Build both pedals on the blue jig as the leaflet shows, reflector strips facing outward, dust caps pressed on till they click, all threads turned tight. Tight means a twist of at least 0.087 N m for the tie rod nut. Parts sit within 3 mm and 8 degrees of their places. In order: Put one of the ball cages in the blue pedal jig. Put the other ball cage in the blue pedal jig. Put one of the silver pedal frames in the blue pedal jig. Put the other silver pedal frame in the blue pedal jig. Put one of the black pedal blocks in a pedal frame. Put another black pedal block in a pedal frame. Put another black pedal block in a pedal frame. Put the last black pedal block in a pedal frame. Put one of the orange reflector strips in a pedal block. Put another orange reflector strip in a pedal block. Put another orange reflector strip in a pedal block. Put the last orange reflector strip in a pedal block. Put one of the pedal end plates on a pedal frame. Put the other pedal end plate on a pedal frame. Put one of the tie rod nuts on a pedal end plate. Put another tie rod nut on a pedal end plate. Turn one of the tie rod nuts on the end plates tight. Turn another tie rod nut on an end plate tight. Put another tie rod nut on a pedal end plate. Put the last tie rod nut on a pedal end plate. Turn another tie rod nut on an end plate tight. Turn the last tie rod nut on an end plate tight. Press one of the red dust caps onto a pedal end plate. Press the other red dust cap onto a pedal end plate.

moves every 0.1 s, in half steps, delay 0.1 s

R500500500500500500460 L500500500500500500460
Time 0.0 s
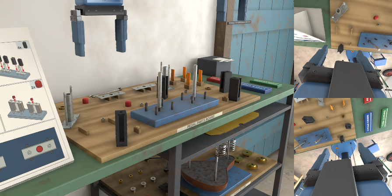C517 R569510497500600500580500560094e632475455 L474525421500600500580500560094e545476384

R517510499500500500460 L520500510500500500460
R543526500500500500460 L551502523500500500460
R571544500500500500460 L582506537
R591556500500500500463 L607506549500500500460
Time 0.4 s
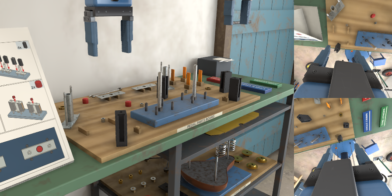C517 R574514498500600500580500560064e635477453 L481526424500600500580500560072e548477384

R596558499 L618506553500500500470
R588552499 L618508553
R568542500 L615510552
R544530498 L613510554
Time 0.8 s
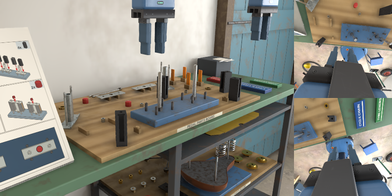C517 R596527498500600500580500560035e653483444 L510527437499600500580501560034e565483381

R524518499 L608508550
L598508548
L580506537
L554504526
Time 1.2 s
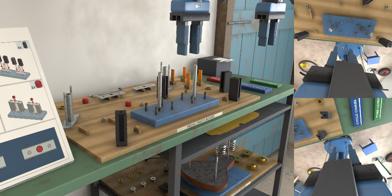C517 R599530497500600500580500560035e655484442 L531529447499600499580501560034e572484380

L530502515
hold
L501500502
hold
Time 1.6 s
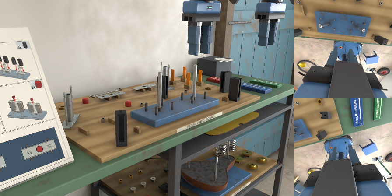C517 R599530497500600500580500560035e655484442 L535529449500600500580500560034e573484380

hold
B502503501
B508510504
B516519507
